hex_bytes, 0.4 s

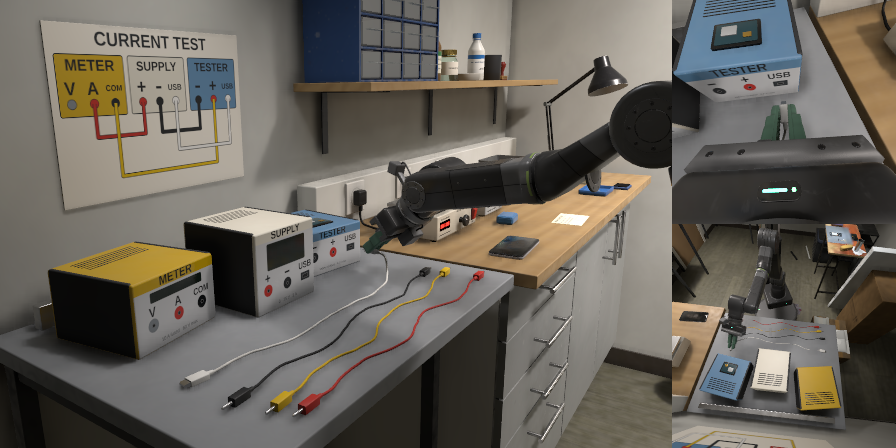R 69 315 1107, -52 66 54, 72 0 69, 11. Camera 369, 0 24 97, 100 2 0

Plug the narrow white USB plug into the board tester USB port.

87B7F28A18538027BAFF6
